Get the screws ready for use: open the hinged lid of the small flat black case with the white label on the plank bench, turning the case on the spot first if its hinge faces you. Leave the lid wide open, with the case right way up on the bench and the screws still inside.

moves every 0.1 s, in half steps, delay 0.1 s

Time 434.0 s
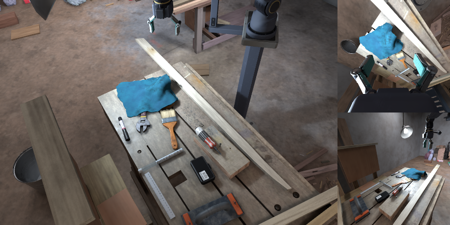C551 R486658490500600500597500475096e556575498

hold
R503502493500504500500
R505504482503510499500
R508508467503518497500
R512514451504526495500
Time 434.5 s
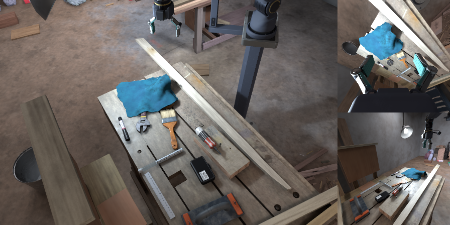C551 R487659487500600501595500470096e556576497

R518518436504534495500
R521522422507542494500
R524524410505548491500
R526528405504552489500
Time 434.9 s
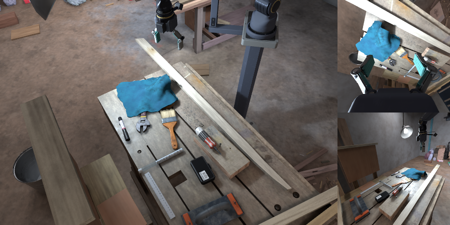C551 R490663474505600504585498448096e555579489

R526528405504552489500
R526528405504552489500
R526528405502552490500
R526530405500552489500
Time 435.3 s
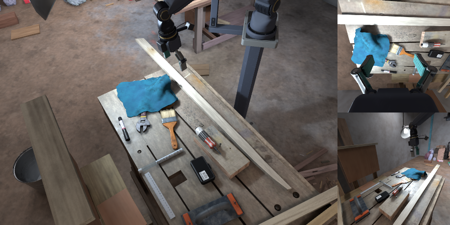C551 R497669450516599504554495416096e552586477

R526532405500552489500
R526532405498552489500
R525532407495552490500
R525532407495554490500
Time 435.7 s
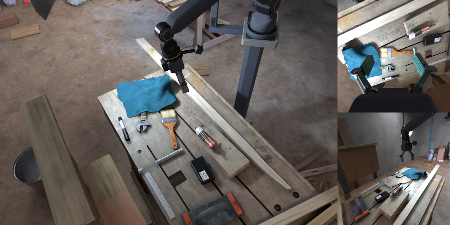C551 R503677429524597496516492402096e550596467

R524534404495554490500
R521536405493552491500
R523538406490552492500
R522538408490552492500
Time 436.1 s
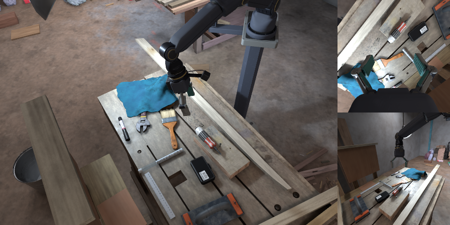C551 R508684408527595482475489404096e550605460

R521540407490552492500
R518544408490554494500
R518546413489552496500
R517548417489552496500
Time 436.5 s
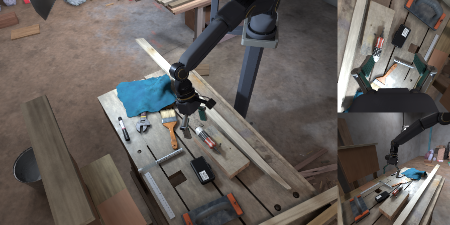C551 R513694387523591466438487422096e552613453

R516548425489548496500
R514546437490540498500
R509542450491534501500
R504536463493530502500
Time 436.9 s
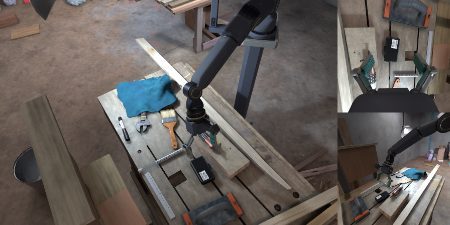C551 R517705372512588454416485448096e556621447

R502528473493522502500
R500522483496516500500
R502514490497510501500
R500506496
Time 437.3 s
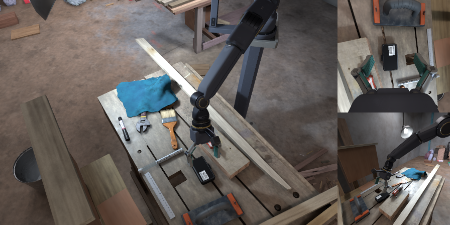C551 R518710367505587450409483461096e559625444

hold
hold
R499506502500500500480
R499512504502500501500
R498522506506500502500
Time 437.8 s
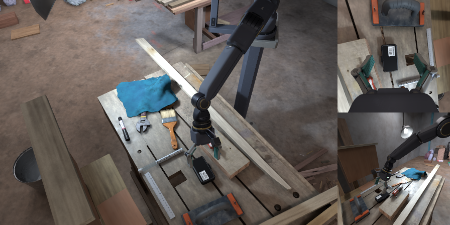C551 R518711366504586450409482463096e559626444

R500528506509500504500
R499534508511500504500
R500536511511500504500
R503536510507500503500
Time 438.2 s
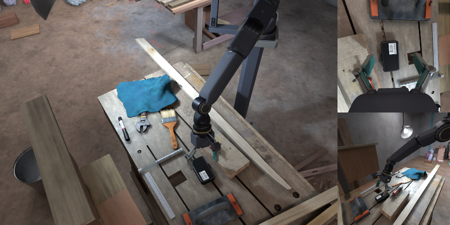C551 R518716368502589454409483462093e560630442

R502532505506500502500
R499528502
R496524499
R493520497
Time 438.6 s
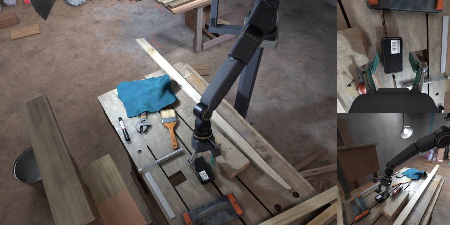C551 R518725369501591459409483461076e561636441

R493516497
R494510498
R496508499
hold
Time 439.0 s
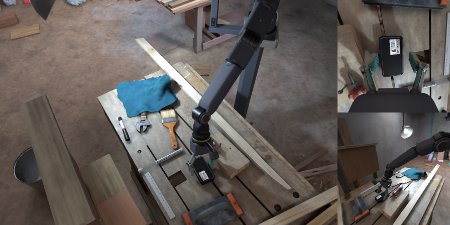C551 R517728369501591459409483461076e559640441

R498500499
R498498499499500502474
hold
hold
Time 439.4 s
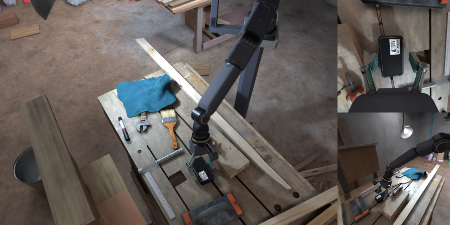C551 R516729368500591459409483461076e559641441

hold
hold
hold
hold
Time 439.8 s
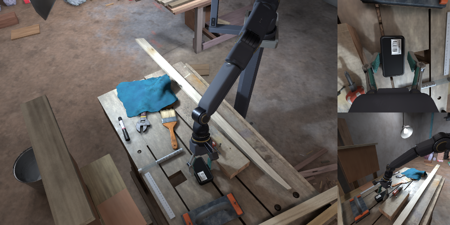C551 R516729368500591459410482461065e559641441

hold
hold
hold
hold
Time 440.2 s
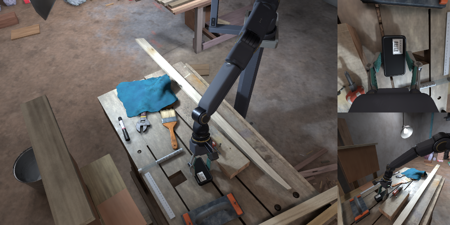C551 R516729368500591459410482461061e559641441

hold
R491490495495508509500
R485482490489516517500
R481486488486518520500
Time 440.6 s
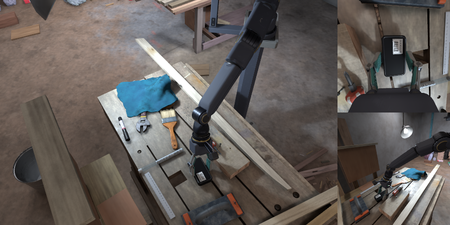C551 R515728368496590458409479464061e560639441

R482496491486516520500
R491504495491510512500e515498495
R498508499
R507508505
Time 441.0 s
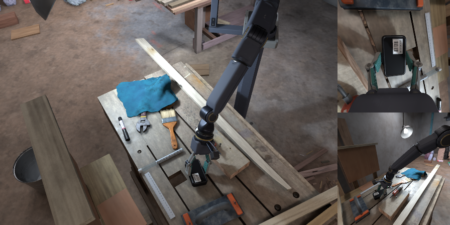C551 R512727366480585451409465477061e564635440

R512504507
R512502507
R514504508
R514504508502502494500
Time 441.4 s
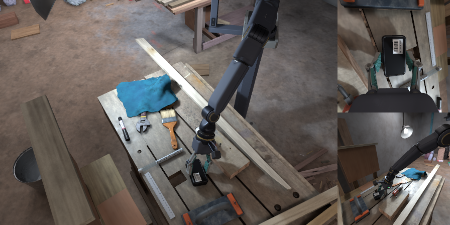C551 R513727367479584450410463476061e564634440

R512502507504502489500
R512502507506502485500
R510502506504500484500
R509502505505502482500
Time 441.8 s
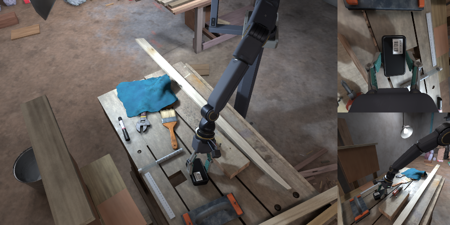C551 R514725367482585451409467476061e564633440

R506500502505502482500
R498500499505502487500
R493500495
R493498495506500500500
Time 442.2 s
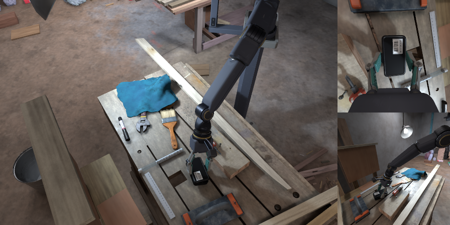C551 R514724367490588453406476474061e562636441

R497494497512500502500
R504496500515506501500
R507498503515512499500
R511502504510514491500
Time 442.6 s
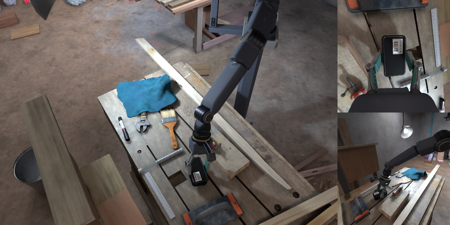C551 R513724366490592461405479475061e563640440

R510504506501514481500
R508508507496512477500
R507508505496510477500
R507508505496510477500
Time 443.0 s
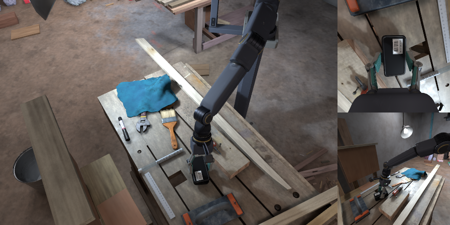C551 R516725368497593464402491484061e562642440

R505506504497508480500
R501504503499504485500
R502504501500502489511
R502502501500502494500
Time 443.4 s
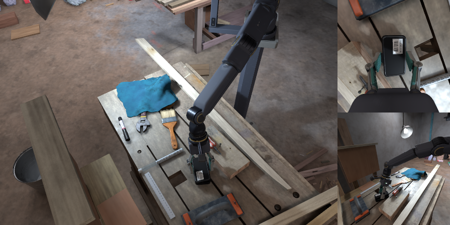C551 R517726368508592463401505490061e556646443

hold
hold
hold
hold
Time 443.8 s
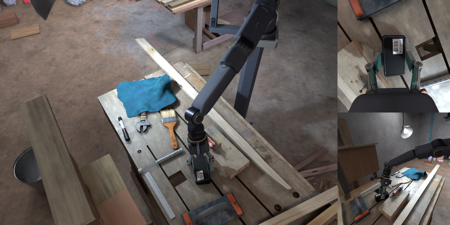C551 R517726369511592463401509491062e555648443

hold
hold
hold
hold
R498500499500500506500
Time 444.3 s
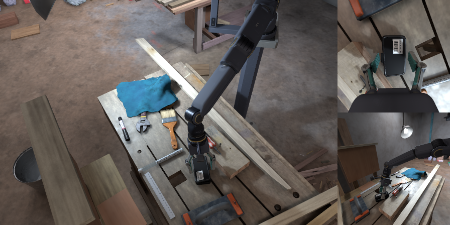C551 R517726369511592463401508491072e555647443

R499498497499500515500
R501494498498500521500
R502490501500500528500
R502490501500502532500
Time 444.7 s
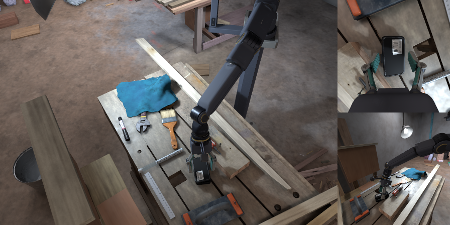C551 R517726368502592462400499491072e560642441

R500490500500502532500
R500490500500502532500
R500490500500502532500
R502492501503502531500
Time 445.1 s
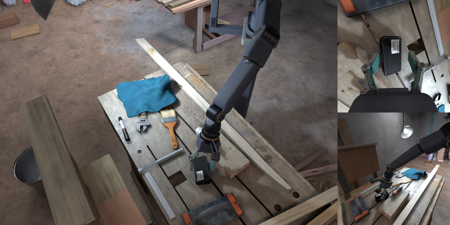C551 R517723368477590462404472492072e572634437

R503490499505502532500
R501490498503504531500
R500490500504504529500
R501490498502502518500
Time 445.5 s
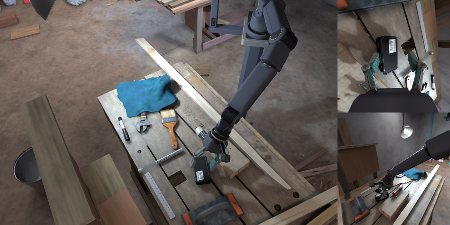C551 R517721368458583464412453493072e585635434

R499492497
R496490499
R494486498
R490482498
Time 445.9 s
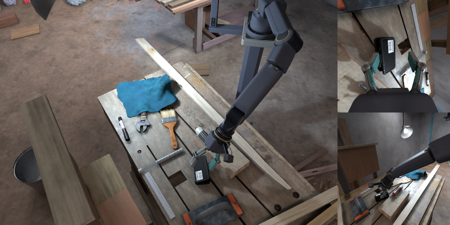C551 R517719368451580465416446493072e590637434

R488480498
R484478496
R481476495
R479478494
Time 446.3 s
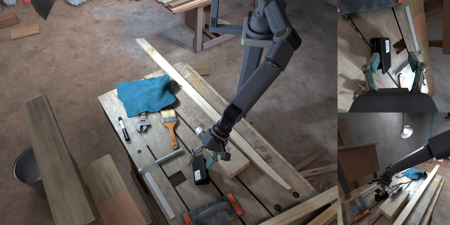C551 R513714367451580466416446493072e589635434

R474480494
R472482496
R471486497
R468492499
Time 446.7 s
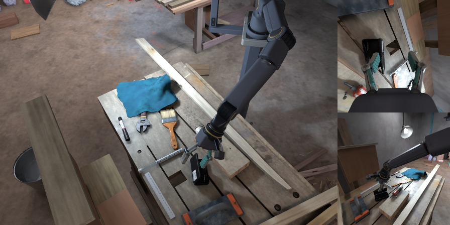C551 R508710366451580466416446493072e584635435

R467496496
R467502498
R468508499
R469512497
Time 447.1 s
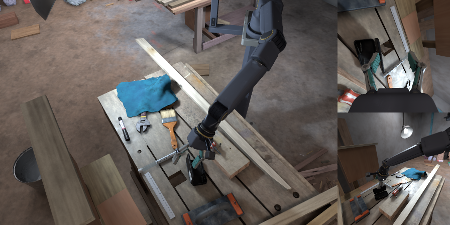C551 R500709365451580466416446493072e578637435

R471516497
R473518498
R475520499
R481520499
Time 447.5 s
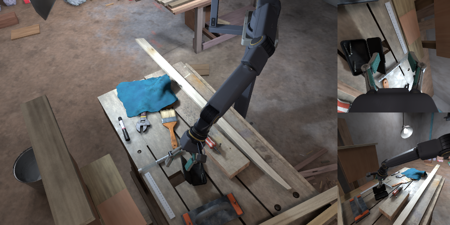C551 R494713365451580466416446493072e570643437

R486518497
R493514497
R496510500
R498506499
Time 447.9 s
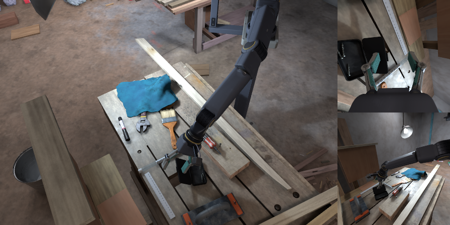C551 R492717365451580466416446493072e566649439

hold
hold
R511480504500500500524
R524458509
